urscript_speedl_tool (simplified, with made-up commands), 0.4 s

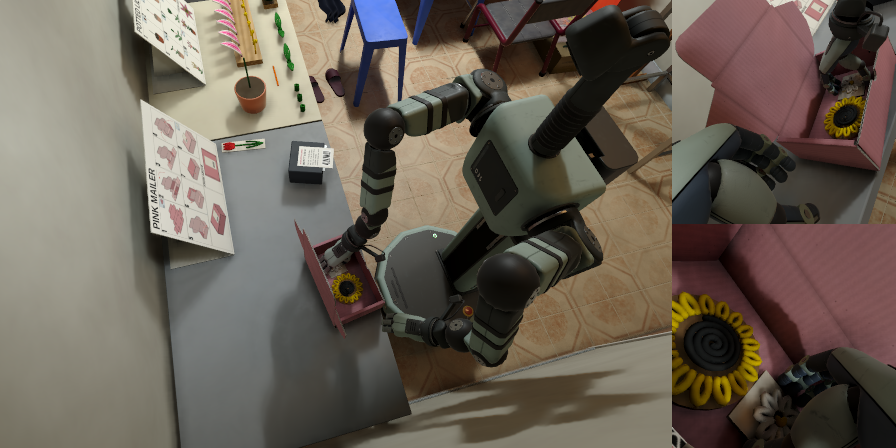R 47 1146 371, -1 100 0, -87 -1 -49, 55, tips 12 8 104, 17 76 106, 3 74 105, -11 72 102. L 202 1018 180, -6 99 12, 97 9 -20, 32, tips 13 -17 105, 17 -62 105, 3 -61 106, -10 -62 102. Base. Camera 1161, 4 91 41, 100 -4 0

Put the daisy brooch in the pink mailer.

right: speedl(in_tool([0.000, 0.000, 0.000, 0.00, 0.00, 0.00]), a=5)
right: rq_move(19)
right: set_thumb([0.000, -0.022, 0.001])
right: set_index([0.000, 0.007, 0.000])
right: set_middle([0.000, 0.006, 0.000])
right: set_ring([0.000, 0.009, 0.000])
left: speedl(in_tool([0.000, 0.000, 0.000, 0.00, 0.00, 0.00]), a=5)
left: rq_move(154)
left: set_thumb([0.000, 0.000, 0.000])
left: set_index([0.000, 0.000, 0.000])
left: set_middle([0.000, 0.000, 0.000])
left: set_ring([0.000, 0.000, 0.000])
set_base([0.000, 0.000, 0.000])
